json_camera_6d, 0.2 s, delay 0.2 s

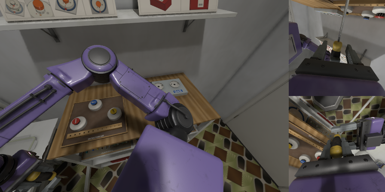R -344 266 324, 0 66 75, -46 67 -58, 30. L -345 289 349, 46 -63 62, -89 -34 30, 60. Base. Head -62 49. Camera 646, 0 -66 -76
{"right": {"position": [-0.344, 0.266, 0.324], "rotation": [0.887, 0.347, -0.304, -0.461, 0.670, -0.582], "gripper": 0.030}, "left": {"position": [-0.345, 0.289, 0.349], "rotation": [-0.021, 0.694, 0.719, -0.888, -0.343, 0.305], "gripper": 0.060}, "base": [0.000, 0.000, 0.000], "head": [-1.091, 0.856]}

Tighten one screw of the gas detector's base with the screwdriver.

{"right": {"position": [-0.320, 0.233, 0.352], "rotation": [0.888, 0.346, -0.304, -0.461, 0.670, -0.582], "gripper": 0.020}, "left": {"position": [-0.344, 0.289, 0.349], "rotation": [-0.021, 0.694, 0.719, -0.889, -0.343, 0.304], "gripper": 0.060}, "base": [0.000, 0.000, 0.000], "head": [-1.090, 0.856]}
